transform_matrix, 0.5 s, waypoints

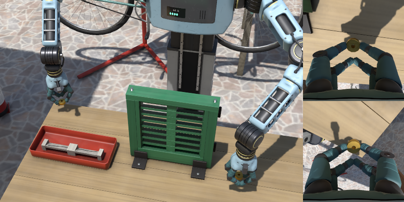R 264 -492 825, 0 0 -100, 52 -86 0, 23, tips 18 -19 130, 19 20 130, -19 6 126, -19 -6 126. L 518 258 822, 1 0 -100, -13 99 0, 23, tips 19 19 130, 19 -20 131, -19 -6 126, -19 6 126. Base. Camera 1379 158 1987, -70 -17 -69, -22 98 -2
right matrix: 0.855 0.519 -0.001 0.264 0.519 -0.855 0.003 -0.492 0.001 -0.003 -1.000 0.825; gripper: 0.023; thumb: 0.018 -0.019 0.130; index: 0.019 0.020 0.130; middle: -0.019 0.006 0.126; ring: -0.019 -0.006 0.126
left matrix: -0.992 -0.129 0.012 0.518 -0.129 0.992 0.002 0.258 -0.012 0.001 -1.000 0.822; gripper: 0.023; thumb: 0.019 0.019 0.130; index: 0.019 -0.020 0.131; middle: -0.019 -0.006 0.126; ring: -0.019 0.006 0.126
base: 0.000 0.000 0.000

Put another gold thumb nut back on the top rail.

right matrix: 0.540 0.841 -0.006 0.270 0.841 -0.540 0.002 -0.498 -0.002 -0.006 -1.000 0.997; gripper: 0.008; thumb: 0.018 -0.005 0.125; index: 0.019 -0.003 0.121; middle: -0.019 -0.001 0.122; ring: -0.019 0.001 0.122
left matrix: -0.990 -0.142 0.003 0.518 -0.142 0.990 0.000 0.258 -0.003 -0.001 -1.000 0.988; gripper: 0.008; thumb: 0.019 0.005 0.125; index: 0.019 0.004 0.121; middle: -0.019 0.004 0.122; ring: -0.019 -0.004 0.122
